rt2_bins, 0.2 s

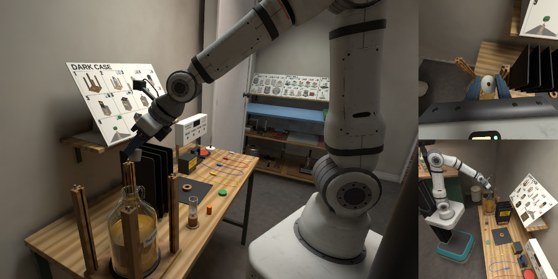R 460 341 361, 49 41 -77, 65 -76 1, 30. Base. Camera -82 526 586, 73 -60 -34, -62 -78 4

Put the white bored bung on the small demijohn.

0 112 144 111 127 128 138 228 128 128 128
